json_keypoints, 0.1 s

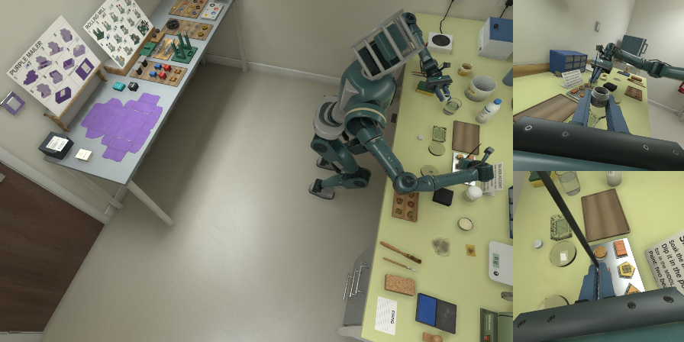R 544 -187 884, 0 69 -72, 100 0 0, 5. L 401 85 975, 43 -90 -6, -90 -43 0, 24. Base. Camera -57 -1132 2184, -22 42 -88, 94 32 -8
{"right": {"points": [543.2, -270.0, 970.5, 531.2, -186.9, 883.9, 555.8, -186.9, 884.0]}, "left": {"points": [349.3, 193.6, 982.4, 380.8, 75.9, 975.5, 420.8, 95.0, 975.5]}, "base": [0.0, 0.0, 0.000]}

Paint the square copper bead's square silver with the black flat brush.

{"right": {"points": [556.2, -273.3, 970.7, 546.4, -190.4, 883.9, 566.9, -190.4, 884.0]}, "left": {"points": [349.5, 193.4, 982.1, 391.9, 80.9, 975.2, 410.1, 89.6, 975.2]}, "base": [0.1, 0.2, 0.000]}
